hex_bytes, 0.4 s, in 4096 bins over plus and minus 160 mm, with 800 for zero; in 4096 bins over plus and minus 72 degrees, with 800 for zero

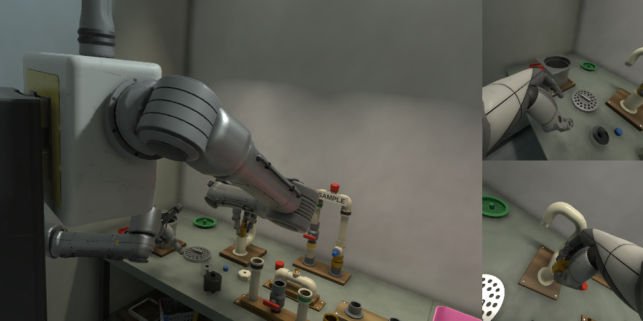R 54 524 1184, -1 100 0, 61 1 79, 23, tips 15 30 133, 26 68 135, 7 70 135, -11 46 60. L -155 541 1057, 53 77 35, 56 0 -83, 33, tips 13 -17 134, 16 -85 136, 7 -47 80, -11 -44 71. Base. Camera 633, 2 23 97, 100 -9 0

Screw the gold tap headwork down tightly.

8007FC8067FE804B1FECF8008008008008008008008008008008008007FF7F7802800800800AED800800800800800800800800800800800800800800800
